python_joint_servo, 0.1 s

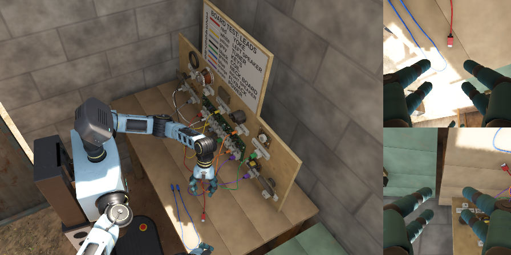R joints 67 132 -69 135 115 -45 -109, 357 -418 189, 59 19 -78, -31 95 0, 40, tips 18 -28 131, 19 28 131, -19 28 131, -19 -28 131. L joints 74 -6 -59 76 77 -101 -127, 418 -142 176, -13 -30 -95, 92 -39 0, 43, tips 18 30 131, 19 -30 131, -19 -30 131, -19 30 131. Torso joints 637. Base. Camera 169 -757 1318, 21 63 -75, 95 -31 0
right.servo_j([1.174, 2.312, -1.200, 2.363, 2.009, -0.784, -1.898])
right.gripper.move(0.040)
right.move_thumb(0.018, -0.028, 0.131)
right.move_index(0.019, 0.028, 0.131)
right.move_middle(-0.019, 0.028, 0.131)
right.move_ring(-0.019, -0.028, 0.131)
left.servo_j([1.291, -0.106, -1.035, 1.327, 1.344, -1.761, -2.222])
left.gripper.move(0.043)
left.move_thumb(0.018, 0.030, 0.131)
left.move_index(0.019, -0.030, 0.131)
left.move_middle(-0.019, -0.030, 0.131)
left.move_ring(-0.019, 0.030, 0.131)
torso.move(0.637)
base.move(0.000, 0.000, 0.000)

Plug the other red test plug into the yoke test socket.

right.servo_j([1.176, 2.315, -1.178, 2.358, 2.024, -0.804, -1.897])
right.move_index(0.019, 0.029, 0.131)
right.move_ring(-0.019, -0.029, 0.132)
left.servo_j([1.305, -0.109, -1.027, 1.321, 1.352, -1.770, -2.220])
left.gripper.move(0.044)
left.move_thumb(0.018, 0.029, 0.131)
torso.move(0.616)
